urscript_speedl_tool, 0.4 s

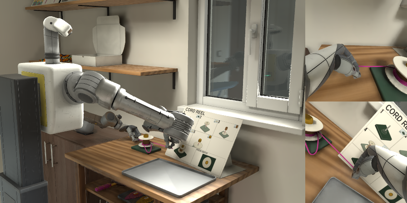R 93 600 1802, 0 100 0, 66 0 75, 0, tips 19 47 124, 19 58 125, 7 48 68, -12 47 60. L -93 656 2118, 52 74 -43, -64 0 -77, 0, tips 19 -45 122, 20 -56 124, 7 -49 68, -11 -47 60. Base. Camera 673, 0 19 98, 100 1 0

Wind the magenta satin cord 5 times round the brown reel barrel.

speedl(in_tool([-0.003, -0.001, -0.005, 0.00, 0.00, 0.00]), a=5) # right
rq_move(255) # right
set_thumb([0.000, 0.000, 0.000]) # right
set_index([0.000, 0.000, 0.000]) # right
set_middle([0.000, 0.000, 0.000]) # right
set_ring([0.000, 0.000, 0.000]) # right
speedl(in_tool([0.000, 0.000, 0.000, 0.00, 0.00, 0.00]), a=5) # left
rq_move(255) # left
set_thumb([0.000, 0.000, 0.000]) # left
set_index([0.000, 0.000, 0.000]) # left
set_middle([0.000, 0.000, 0.000]) # left
set_ring([0.000, 0.000, 0.000]) # left
set_base([0.000, 0.000, 0.000])
